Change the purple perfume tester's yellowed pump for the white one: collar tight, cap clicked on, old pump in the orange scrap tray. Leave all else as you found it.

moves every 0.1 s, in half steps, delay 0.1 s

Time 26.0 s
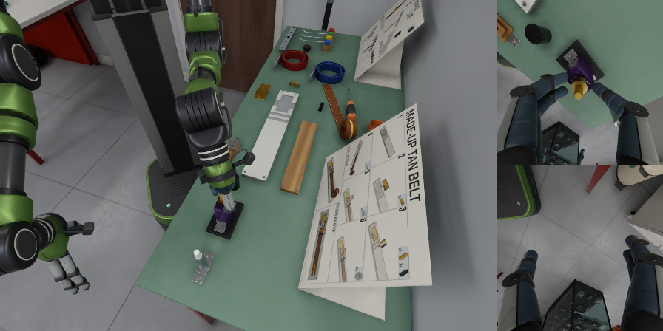C551 R396648304500600500532500405126t500425646i512574647m488574647e379562365 L482632332498600504540504409036t500527645i512474646m488474646e467590431

hold
L499502502t500498500i500501500m500501500
L499504502t500493498i500505499m500505499
Lt500493500i500507500m500507500
Lt500489500i500511500m500511500
Lt500499500i500501500m500501500
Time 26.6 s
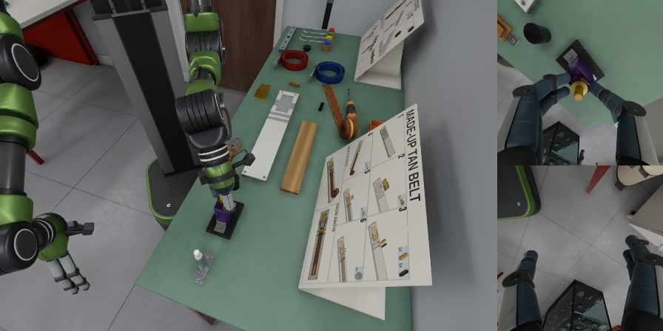C551 R396648304500600500532500405126t500425646i512574647m488574647e379562365 L481633332498600504540504409023t500520645i512480646m488480646e467590432

Lt500491497i500507498m500507498
Lt500485493i500510496m500511496
L501498502500494500500t500482493i500513496m500513496
L501498504500456500500m500512496
L499496504500412500500
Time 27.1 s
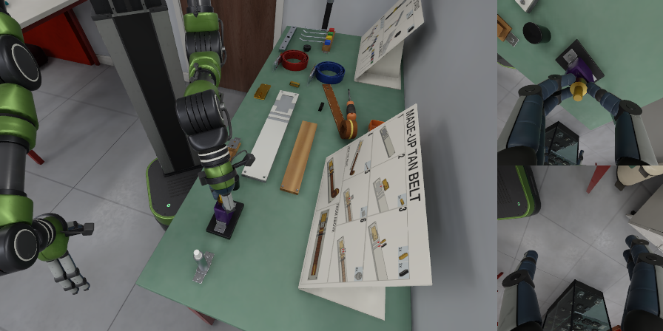C551 R396649304500600500532500405126t500425646i512574647m488574647e379562365 L482633332498600504545504411015t500516644i512485645m488484645e467590431

L499496504500378500500
L499498504500362500500
L501498504499354498500
L501496504499352498500
L501496504501352498500
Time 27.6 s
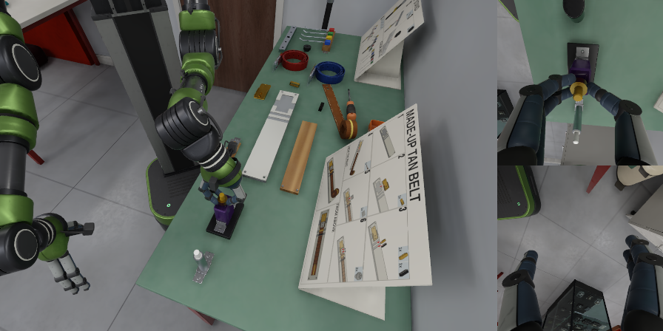C551 R396648304500600500532500405126t500425646i512574647m488574647e379562365 L482633332495600501596506471015t500517644i512485645m488484645e465586424

L501496504501360498500t500488495i500508497m500509497
L501496502501394496500t500496499i500503499m500503499
L501496502501436498500t500501500i500499500m500499500
L501496502501474498500t500502500i500498500m500498500
L502498501500502500500t500503500i500497500m500497500
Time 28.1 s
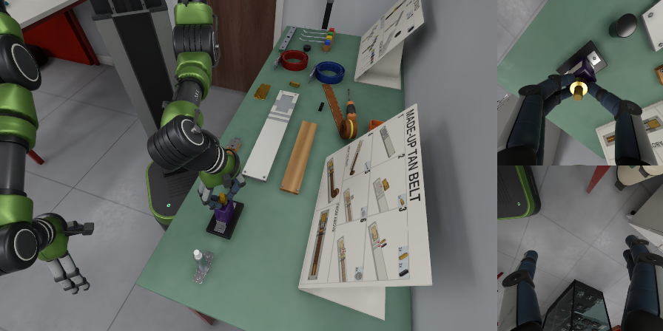C551 R396649304500600500532500405126t500425646i512574647m488574647e379562365 L481633332496600498589504545018t500518644i512483646m488482646e465578413

L501498502500546500500
L501498502500590500500
L501498502500624500500
L501498502500638500500t500501500i500498500m500499500
L501498502499644498500t500502500m500498500
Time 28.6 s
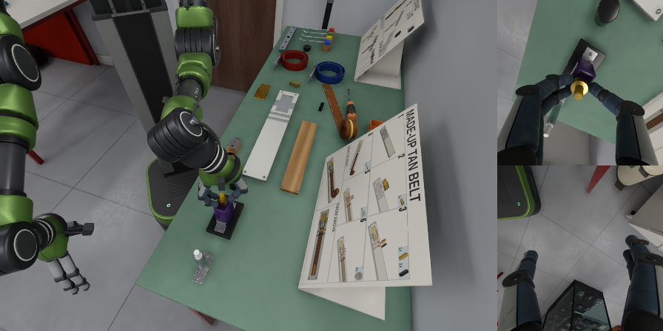C551 R396649304500600500532500405126t500425646i512574647m488574647e379562365 L481633332495600500600505499022t500520644i512481645m488480646e464582418

L501498502498646499500t500502501i500497501m500498501
L501498502498646499500t500502501
L502498499498638499500t500498501i500502501m500503501
L502498499496602499500t500496500i500504500m500505500
L502498499496562499500t500495500m500505500
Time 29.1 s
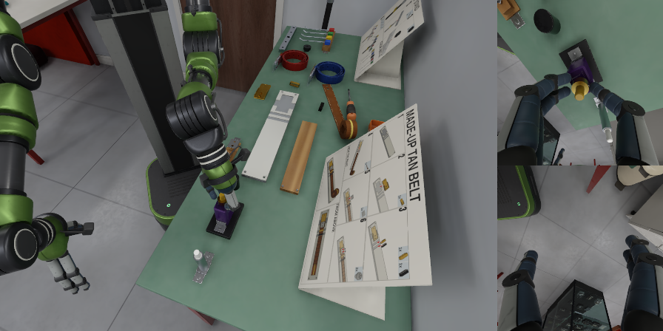C551 R396648304500600500532500405126t500425646i512574647m488574647e379562365 L481633332498600505554505416025t500522645i512479647m488480647e466589429

L501498502498526501500t500495500i500505500m500505500
L501498502498498501500t500498499i500502499m500502499
L501498504500452500500t500492497i500506498m500507497
L501498504500408500500t500487494i500510496m500511495
L501498504500376500500t500485494m500512496
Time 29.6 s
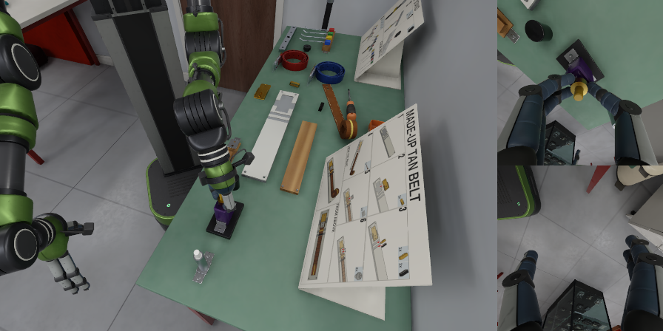C551 R396648304500600500532500405126t500425646i512574647m488574647e379562365 L482633332497600504557505418016t500518645i512485645m488484646e466589430

L501498504500360500500t500484493i500509497m500512496
L501496504499356498500t500484493i500510496m500513495
L501496504499354498500
L499496504499354498500
L501496504501360498500t500488495i500508497m500510496
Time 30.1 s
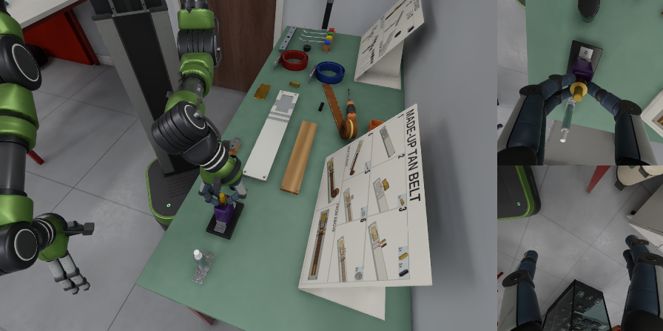C551 R396648304500600500532500405126t500425646i512574647m488574647e379562365 L482633332494600500599505491015t500517644i512485645m488484646e464585422

L501496502501396498500t500496499i500503499m500503499
L501496502503436497500t500501500i500499500m500499500
L501496502502474499500t500502500i500498500m500498500
L502496501502502499500t500503500i500497500m500497500
L502498501500548500500
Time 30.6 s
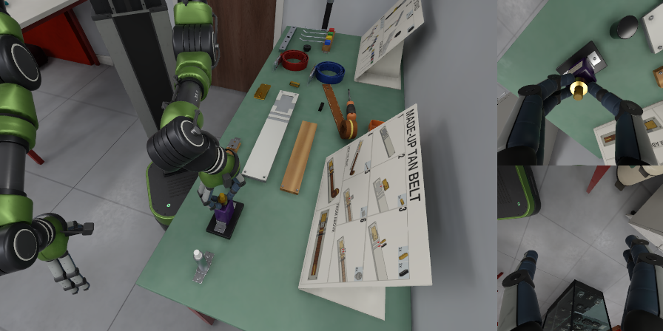C551 R396649304500600500532500405126t500425646i512574647m488574647e379562365 L482633332497600498589504545020t500519644i512483646m488482646e465578412

L501498502500592500500t500502500i500498500m500498500
L499498502500624500500t500501500
L499498502500638500500
L501498502500644500500t500501500i500498500m500498500
L501498502498644499500t500502500
